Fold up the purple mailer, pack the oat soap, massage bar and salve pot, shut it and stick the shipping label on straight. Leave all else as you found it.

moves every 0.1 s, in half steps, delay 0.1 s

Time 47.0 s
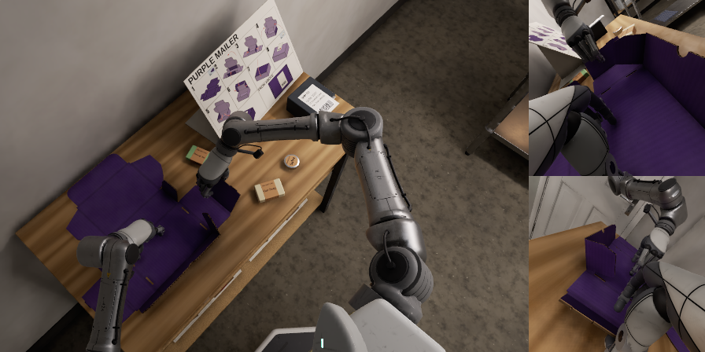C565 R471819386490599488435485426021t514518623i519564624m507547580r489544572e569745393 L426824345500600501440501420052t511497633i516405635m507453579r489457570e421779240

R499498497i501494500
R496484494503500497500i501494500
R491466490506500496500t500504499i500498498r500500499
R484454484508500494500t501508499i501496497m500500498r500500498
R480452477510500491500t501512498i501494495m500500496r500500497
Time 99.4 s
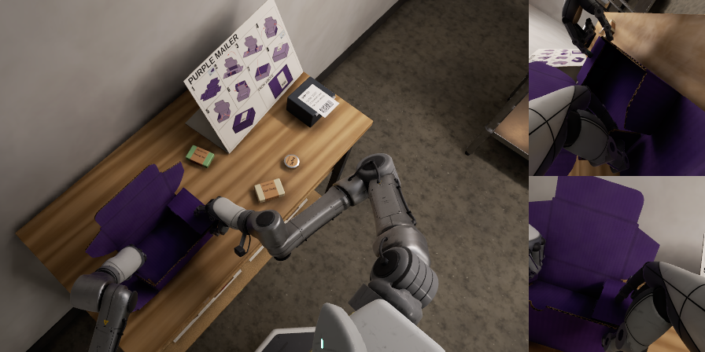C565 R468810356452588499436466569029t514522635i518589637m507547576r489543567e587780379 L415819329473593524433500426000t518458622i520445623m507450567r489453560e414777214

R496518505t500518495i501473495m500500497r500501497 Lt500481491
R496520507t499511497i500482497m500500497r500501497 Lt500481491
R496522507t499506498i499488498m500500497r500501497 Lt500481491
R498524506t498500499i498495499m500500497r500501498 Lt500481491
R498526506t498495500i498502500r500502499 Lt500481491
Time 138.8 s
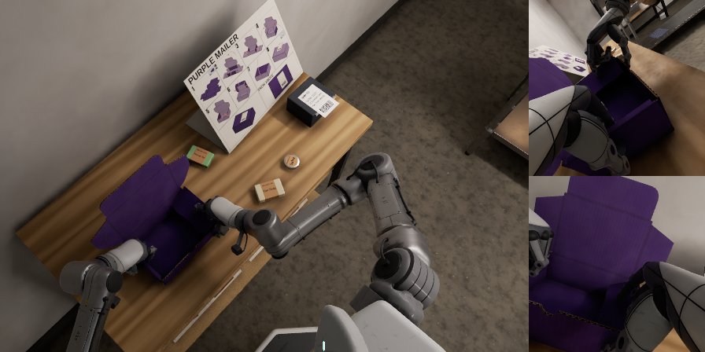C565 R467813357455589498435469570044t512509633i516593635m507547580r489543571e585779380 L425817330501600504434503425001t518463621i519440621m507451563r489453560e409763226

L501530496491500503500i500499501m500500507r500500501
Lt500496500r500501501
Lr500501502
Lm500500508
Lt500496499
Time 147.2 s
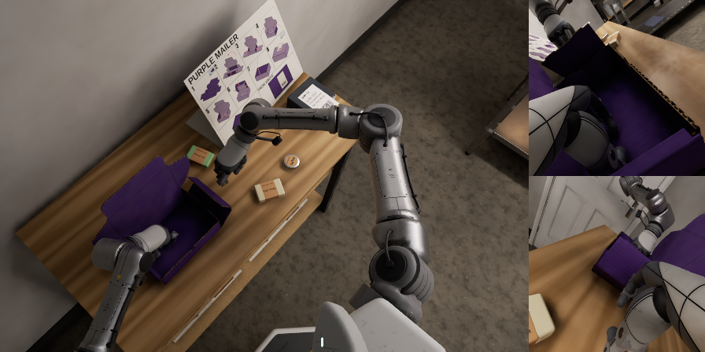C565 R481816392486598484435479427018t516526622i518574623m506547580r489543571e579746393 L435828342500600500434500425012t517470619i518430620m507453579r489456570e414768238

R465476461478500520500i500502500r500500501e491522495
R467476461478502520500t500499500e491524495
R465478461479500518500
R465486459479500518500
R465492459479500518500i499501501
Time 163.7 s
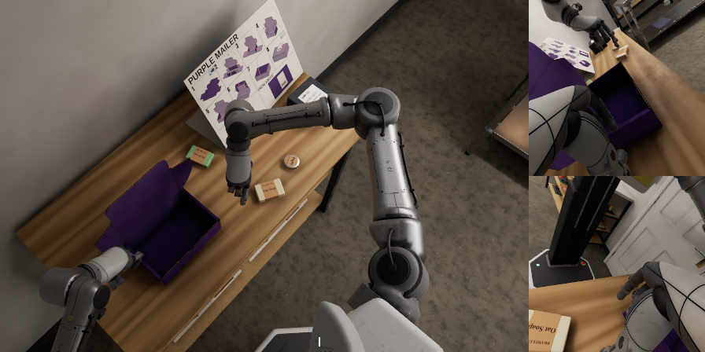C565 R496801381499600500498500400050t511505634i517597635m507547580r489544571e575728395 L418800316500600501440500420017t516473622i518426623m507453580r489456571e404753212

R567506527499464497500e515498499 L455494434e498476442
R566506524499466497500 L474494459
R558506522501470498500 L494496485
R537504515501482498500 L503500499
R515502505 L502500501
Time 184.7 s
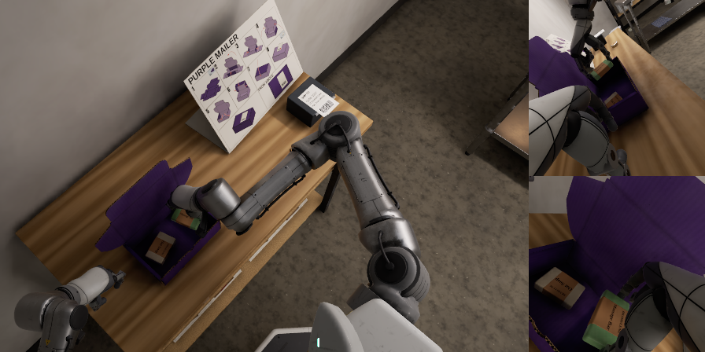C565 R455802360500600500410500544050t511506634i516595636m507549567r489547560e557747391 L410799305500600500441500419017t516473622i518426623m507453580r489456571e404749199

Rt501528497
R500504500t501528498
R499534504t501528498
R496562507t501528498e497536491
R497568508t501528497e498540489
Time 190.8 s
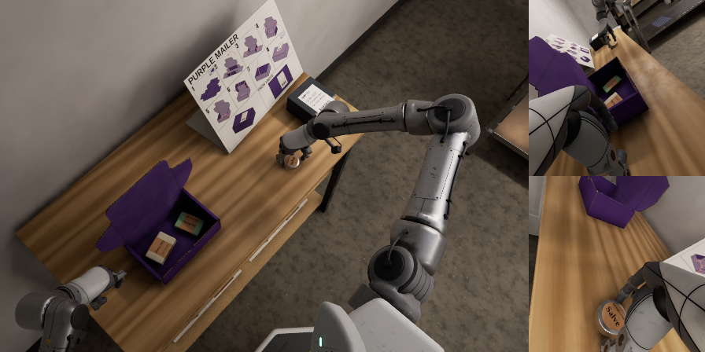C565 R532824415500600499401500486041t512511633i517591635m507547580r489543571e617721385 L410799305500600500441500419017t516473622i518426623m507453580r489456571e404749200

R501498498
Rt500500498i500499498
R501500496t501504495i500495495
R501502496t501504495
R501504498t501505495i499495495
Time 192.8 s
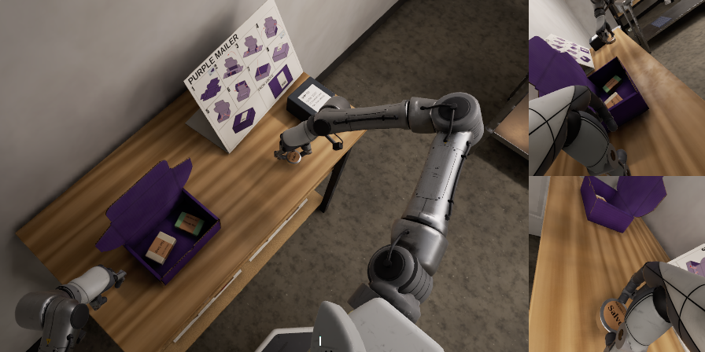C565 R532815415500600500402500482026t515520623i517578623m507547574r489543566e619717384 L410799305500600500441500419017t516473622i518426623m507453580r489456571e404749200

R486404485498488499500t500514497m500500497r500501497e505462491
R463424464500486500500t500514497m500500497r500501497
R439452443500484500500t500514497m500500497r500501497
R426478431498486499500t500514497m500500497r500501498
R421494427498488499500t500514497m500501498
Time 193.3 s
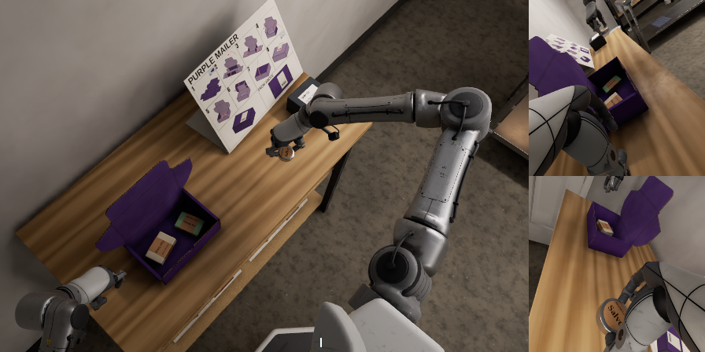C565 R523799407500600500404500471026t515520623i517578623m507547570r489545562e619712383 L410799305500600500441500419017t516473622i518426623m507453580r489456571e404749200

R422502425500488500500t500514497m500501498r500502499
R422502425499488502500t500514497e440518526
R422502425499488502500t500514497m500501499
R422500425501488503500t500514497
R422502425502488501500t500514497
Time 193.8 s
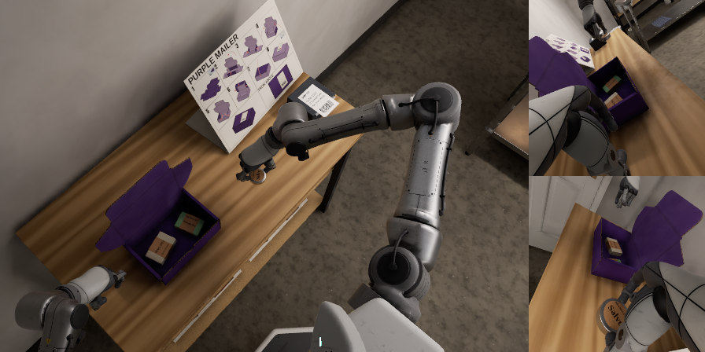C565 R501800388501600499408500460027t515520623i517578623m507548567r489547560e606716389 L410799305500600500441500419017t516473622i518426623m507453580r489456571e404749200

R422502425500488500500t500514497
R422502425499488502500t500514497e418522517
R422502425499490502500t500514497e413520513
R422502425499490502500t500514497e408522509
R422502425499488502500t500514497
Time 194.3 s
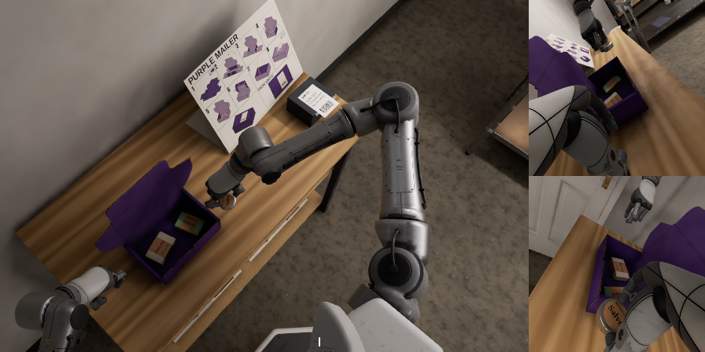C565 R477801366501600499413501450027t515520623i517578623m507549567r489547560e580723395 L410799305500600500441500419017t516473622i518426623m507453580r489456571e404749200

R423502428501488503500t500514497
R423502428501488503500t500514497
R425502428499488502500t500514497
R430502432499490502500t500514497
R443502443499492502500t501514497e424514483
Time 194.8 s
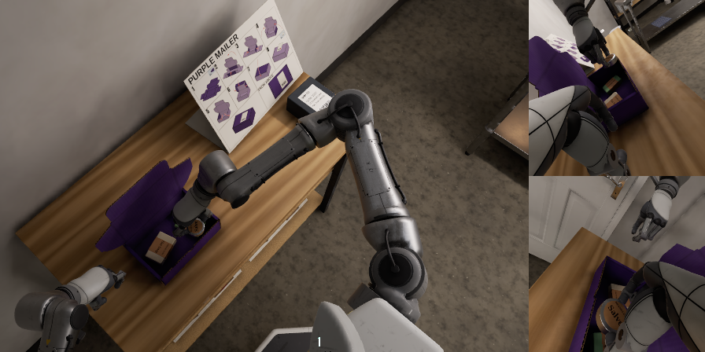C565 R459802349501600499419500441027t515520623i517578623m507549567r489547560e560728394 L410799305500600500441500419017t516473622i518426623m507453580r489456571e404749200

R456500456501494503500t501514497e437506485
R477498475501496503500t500514497
Rt500514497
Rt500514497
Rt500514497
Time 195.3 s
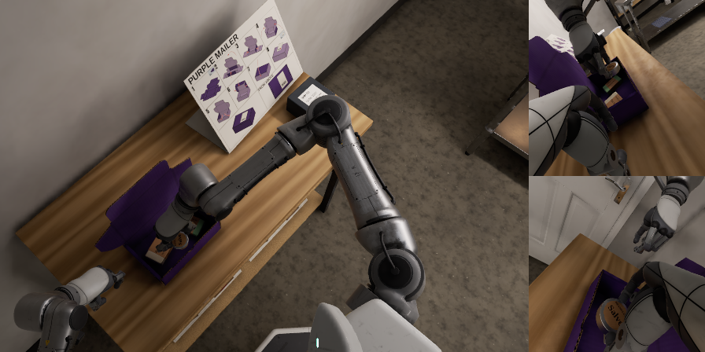C565 R450802341500600500422500438027t515520623i517578623m507549567r489547560e548730391 L410799305500600500441500419017t516473622i518426623m507453580r489456571e404749199

Rt501514497
Rt501514497
R502500501t501514497
R504500501t501514497
Rt501514497
Rt501514497
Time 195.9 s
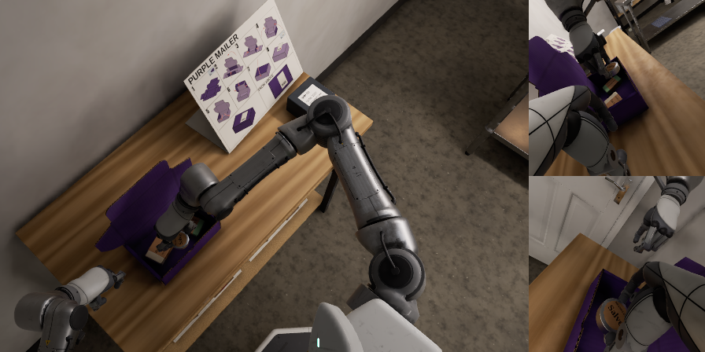C565 R450803342500600500421500438027t515520623i517578623m507549567r489547560e548730391 L410799305500600500441500419017t516473622i518426623m507453580r489456571e404749199

Rt501514497
Rt501514497
R502518501t501514497
R499556504t501514497
R498578506t501514497
R499574504500500500500t501514497
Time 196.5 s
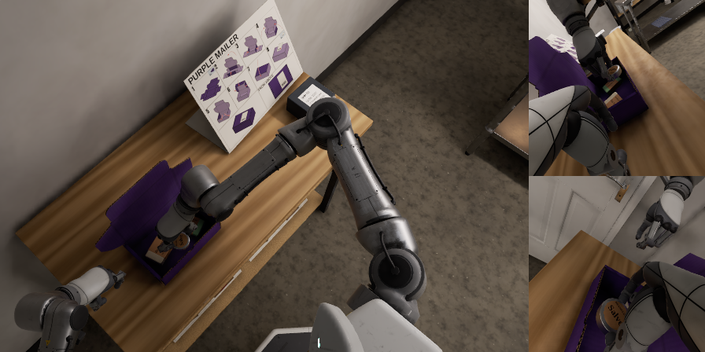C565 R450808342500600500421500438027t515520623i517578623m507549567r489547560e548734391 L410799305500600500441500419017t516473622i518426623m507453580r489456571e404749199

R500558500t501514497i502486497
R503546499t501514497
R504534499t500514497i502486496
R503526499t500514497
R503518499t500514497
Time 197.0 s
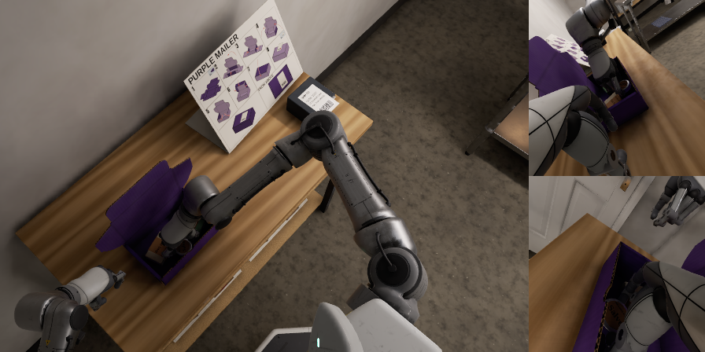C565 R450824343500600500421500438027t515520623i517578624m507549567r489547560e546745389 L410799305500600500441500419017t516473622i518426623m507453580r489456571e404749199

Rt500514497
Rt500514497
Rt500514497
Rt500514497
R504500501t500507499i501493498
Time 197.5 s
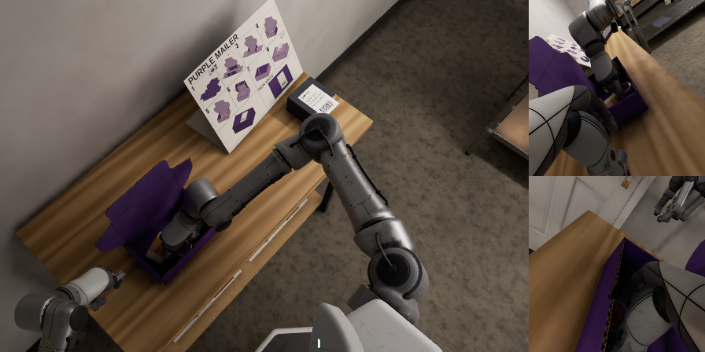C565 R450825343501600500421501438027t515520623i517578624m507549567r489547560e546745388 L410799305500600500441500419017t516473622i518426623m507453580r489456571e404749199

R504498501t500499500i500499500
R504496501i500501500
Rt500499500
R503496499i500501500
Rt500499500i500501500
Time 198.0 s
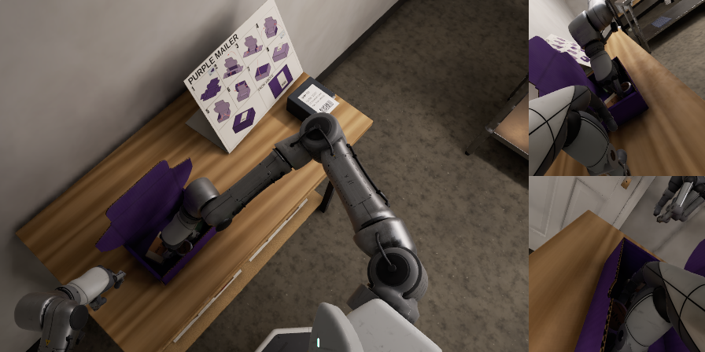C565 R450825343501600500421500438029t514519623i517580624m507549567r489547560e546745389 L410799305500600500441500419017t516473622i518426623m507453580r489456571e404749199

R503484497499506502500t499495504i499505501m500500501
R503458497499518504500t498493505i499507503m500499506r500498505
R505434497501530504500t500497502i500505502r500497507
R508422496500536506500t500501500m500500506r500498508
R506420496500538506500m500500506r500499506
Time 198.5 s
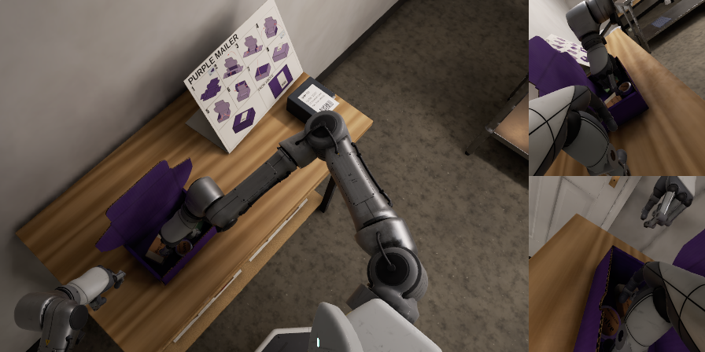C565 R450817343499600500414499448038t513513627i516586627m507548572r489545564e550744390 L410799305500600500441500419017t516473622i518426623m507453580r489456571e404749199

R504420499500538506500t500501499m500500506
R503418503500538506500m500499505r500499502e513486504
R504418508500538506500r500500501
R503418509500538506500r500500501
R503418509502538507500
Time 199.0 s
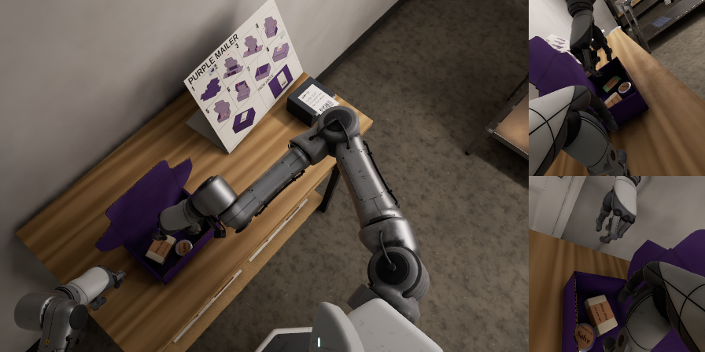C565 R450794344492600502401492485035t514515625i516586626m507547580r489543571e556741392 L410799305500600500441500419017t516473622i518426623m507453580r489456571e404749199

R501416511502538507500
R500418513501538504500
R497422516501538504500
R491424520503538505500e473458497
R482430523503536505500 L516502516503502499500
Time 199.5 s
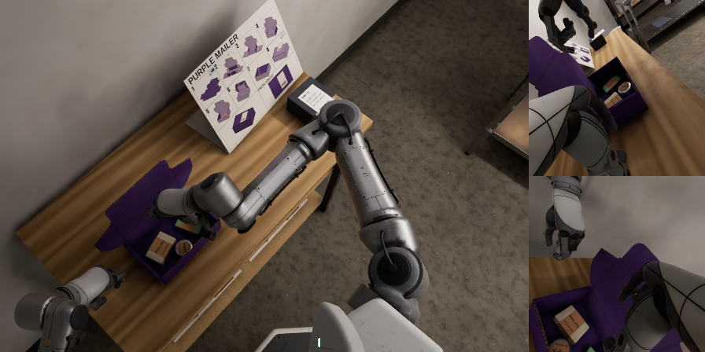C565 R450774347488599505402487517035t514515625i516586626m507547580r489544571e554736392 L410799305500600500441500419017t516473622i518426623m507453580r489456571e404749199

R471436528501538504500 L541506548506506496500
R465440535501538504500 L559512570508508494500
R461442540502538507500 L562512578508510494500
R457444538502538507500 L558512572508508494500
R457446538503538505500 L554510560508508496500
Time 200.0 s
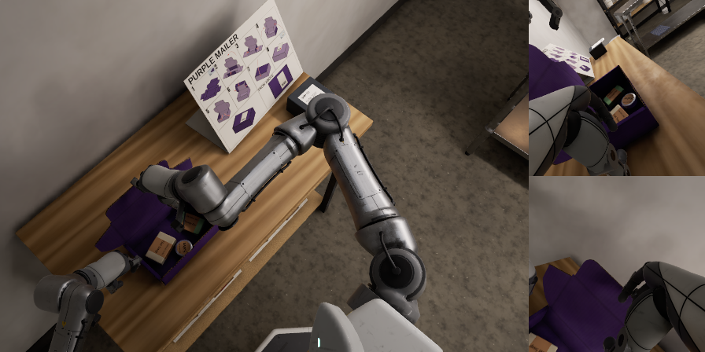C565 R441757356485598510415482549035t514515625i516586626m507547580r489544571e543727389 L420801318504600504437506423017t516473622i518426623m507453580r489456571e405755211

R467458529501528503500 L537506540505506497500
R485478512501514503500 L520500517
hold
hold
hold
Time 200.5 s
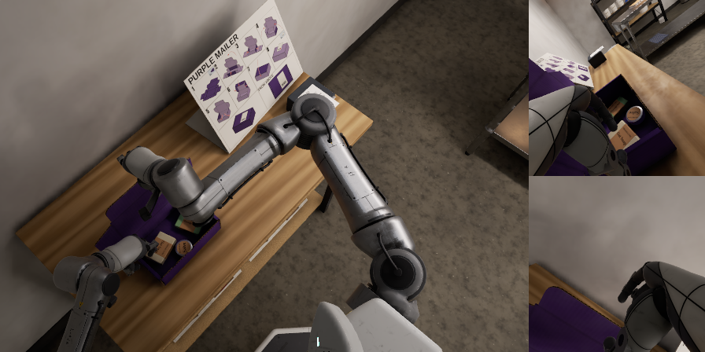C565 R434749362484598513427479566035t514515625i516586626m507547580r489544571e535722386 L428803327507599507434510426017t516473622i518426623m507453580r489456571e406759219

R490510509t501504497i500496497e496502499 L499518502
R478522520t501507497i500493497 L499536504503500499500
R479528518t502510497i501490498 L499544502
R490528511t501509499i500496499 L503542499
R499526504i500496500 L503534499
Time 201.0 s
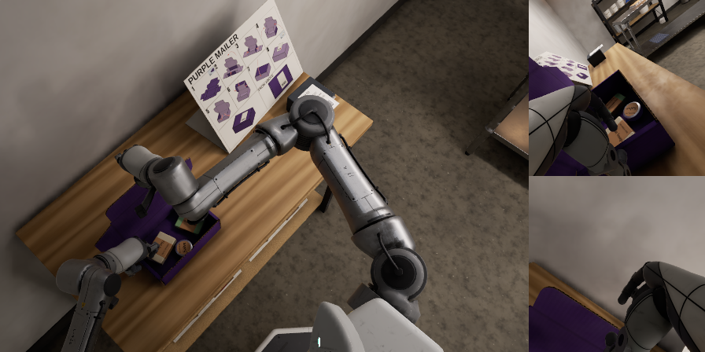C565 R431753365485598513427480566026t515521623i517580624m507547580r489544571e534724386 L428809328508599508434511426017t516473622i518426623m507453580r489456571e408762220

R502524501t498495502i500497499 L503526497
R503522499t499502501i502489497m500500498r500500498 L503514499e500502506
R503520499t499495499i500498500m500500501r500500501
R503516499t501501499m500500501r500500501
R503512499t500503499r500500501
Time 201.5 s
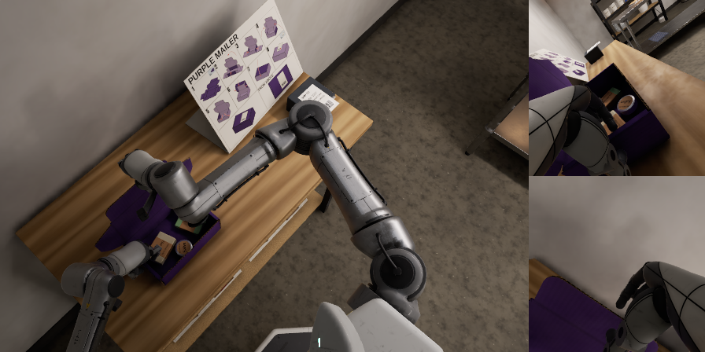C565 R430760366485598514427479565019t515524623i518571622m507547579r489544571e535729386 L428815328507599509434511426017t516473622i518426623m507453579r489456571e408764220

R503508499 Lm500501502
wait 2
Lm500500502
Rt500502500i500498500 Lt501498500i500501500
Rt501505500i501495500 L501504498t501495500i500504501m500500501
Rt501505500 L501506498
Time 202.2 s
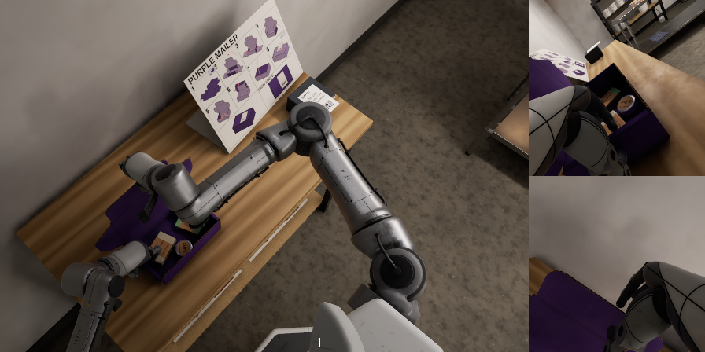C565 R430762366484598514427479565016t516528622i517573624m507547580r489544571e535730386 L428815328507599509434511426016t516472622i518426623m507453579r489456571e408764220

Rt501505500i501495500 L501508498t501495500i500505500
Rt501505500i500495500 L501508498t501495500i501506500
Rt501505500i500495500 L501512496t501495500i501506500
Rt501505500i500495500 L501514496t500501500i501505500
Rt501505500i501495500 L501518496t500501500i501506500
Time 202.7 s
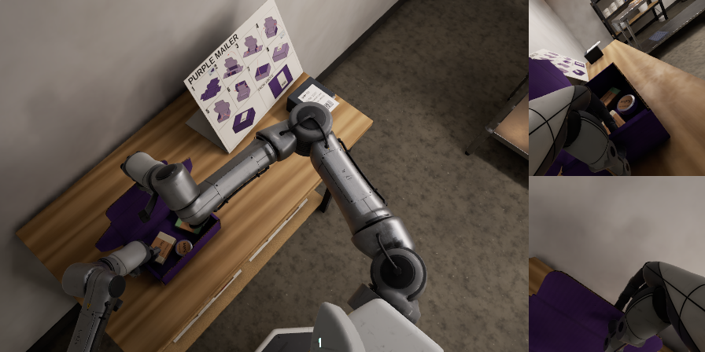C565 R431762366484598514427479565003t517537622i518565624m507547580r489544571e535730386 L428816328507599509434511426006t517467622i519435624m507453577r489456571e408765220

Rt501505500i501495500 L501522496i500506500
Rt501505500i501495500 L499526496i500505500
Rt501505500i500495500 L499526496i500506500
Rt501505500i500495500 L498526493t500497499i500502499
Rt500503498i500497498 L498524493t501491498i502507496m500501504r500500498
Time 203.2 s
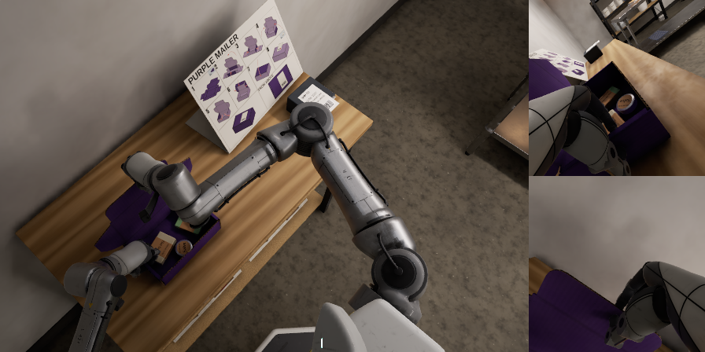C565 R431762366484598514427479565000t518542623i519559624m507547580r489544571e535730386 L428817329506599509433511426005t516469623i519442624m507452573r489456571e409765220

Rt501510495i502490493m500500497r500500497 Lt502484495i503512492m500500502r500500497
Rt502517491i504484489 Lt502479493i503515490m500500499r500500497
Rt502519491i504483489m500500496r500500497 Lt502480493m500500499r500500497
Rt502519492m500500497r500500497 Lt502479493m500501499r500500497
Rt502519492m500500497r500500497 Lt502479494m500501499r500500497
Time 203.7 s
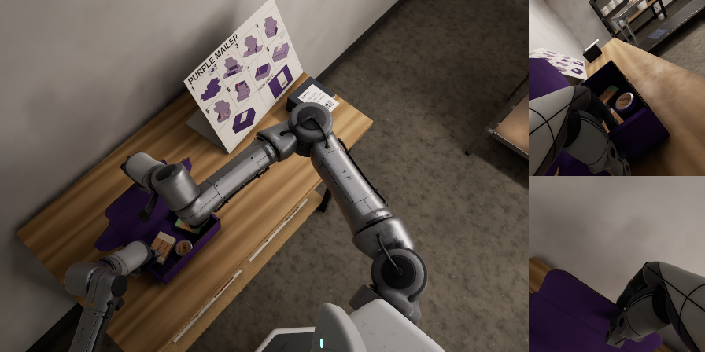C565 R431762366485598513427480566000t518543622i519558623m507547577r489544568e535730386 L428817329506599509433510426004t517468621i521447621m507448571r489456567e409765220

Rt502518492m500500497r500500497 Lt502479494i502512493r500499497
Rt502518491m500500497r500500497 Lt502480494r500499497
R501498498t502518491m500500497r500501497 Lt502480494m500502500r500499497
R509500492511498510500t502518491m500500497r500501497 Lt502480494m500502500r500499497
R518504483522498522500t502518491m500500497e515522505 Lt502480494
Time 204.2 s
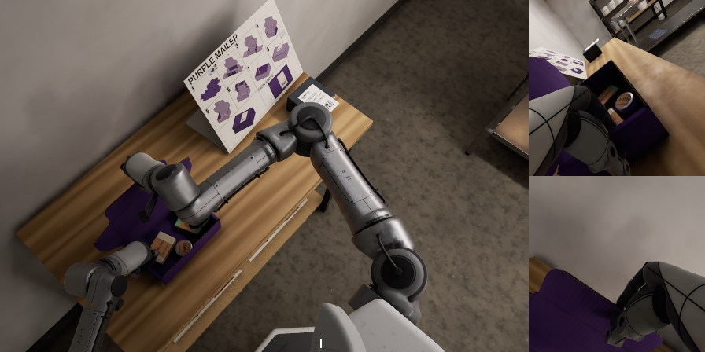C565 R431762366484598514427479565000t518543622i519558623m507547572r489544563e535730386 L428817328506599509434510426003t517467621i520446621m507448569r489455562e409765220

R527508477526500528500t502518491m500500497r500501498e519530506 Lt502480494m500502499r500499498
R527514475526500530500t502518492m500501497e516540503 Lt502480494r500499499
R525522475525498527500t502518492r500501499e513548500 Lt502480494m500502499
R523532474525498527500t502518492r500501499e511552498 Lt502480494
R523542476525498527500t501517492e510558495 Lt502480494
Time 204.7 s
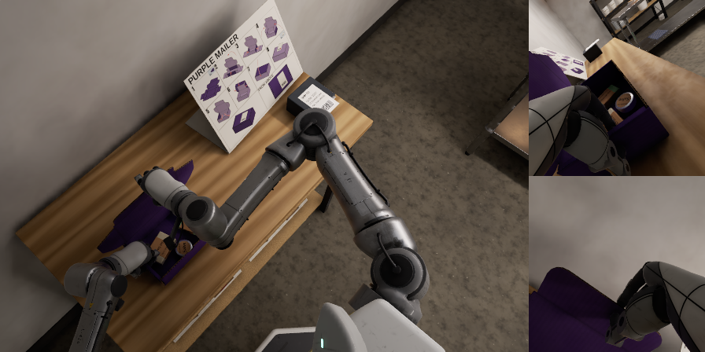C565 R437763361461585536437447557000t519544621i519560623m507548568r489546561e539738387 L428817328506599509434511426003t517467622i520446621m507450568r489454560e409765220

R517552480525500527500t502517493e507562492 Lt502480493
R508562488525500525500t502516493e506564489 L499518496499500497500t502480493
R504562493525500525500t502516493e504560487 Lt502480493
R501558496525500527500t502517492e503554486 Lt502480494
R496552499525500527500t502518491e499548485 Lt502480494
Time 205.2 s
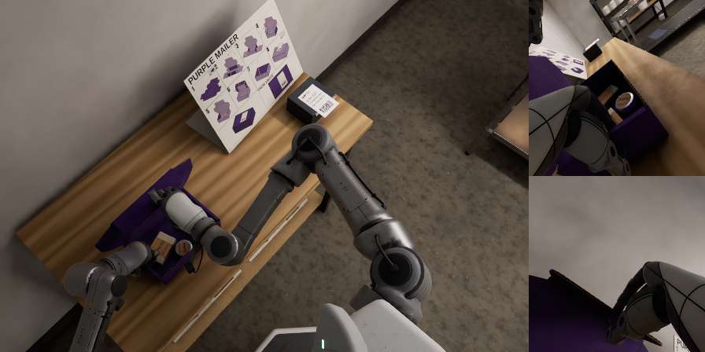C565 R440772358441561553455421541000t518543623i519560622m507548568r489546560e541752385 L428817328506599508434510426002t517467622i520446621m507450567r489454560e409765221

R496546501525500525500t502519490e495542484 Lt502480494
R493538502523500525500t503520489i504481491 Lt502480493
R493526502514498515500t503520488 Lt502480493
R496518501t503520488 Lt502481493
Rt503520488 Lt502480494
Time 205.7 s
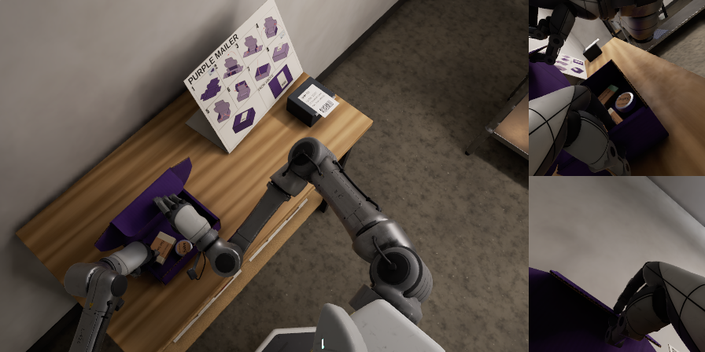C565 R440778358430536562473407524000t518542624i519561622m507548568r489546560e540761381 L428817328506599508434510426002t517467622i520446621m507450567r489454560e409765220

Rt503520488 Lt502480494
Rt502517491i503484494 Lt501484495i502511494
Rt501507497i501494498 Lt501494498i501504498
Rt500499500i500500501 Lt500501500i499500500m500500501
Ri499500500 Li500499500m500500501
Rt500499499i500501500 Lt500501500i500499500m500500501
